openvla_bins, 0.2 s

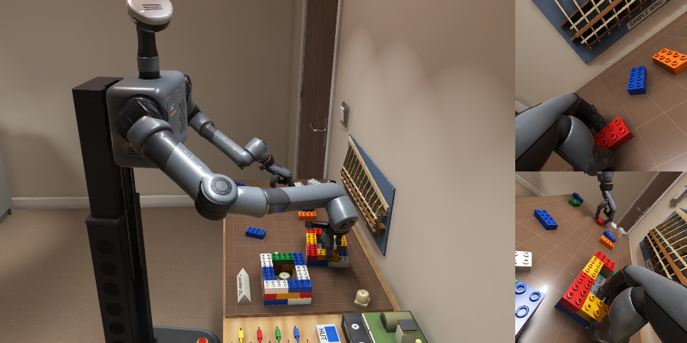R 218 252 1350, -2 92 39, 8 -39 92, 30, tips 16 23 124, 26 70 125, 6 70 125, -13 42 58. L 98 88 1791, -1 92 39, -98 6 -17, 28, tips 17 -24 123, 25 -68 125, 6 -68 124, -13 -40 63. Base. Camera 825, 2 -92 -40

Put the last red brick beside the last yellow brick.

128 124 126 128 128 128 89 128 127 128 128 130 128 128 130 128 128 128 128 128 128 128 128 128 128 34 128 128 128 128 128 128 128 128 128 128 128 127 128 128 128
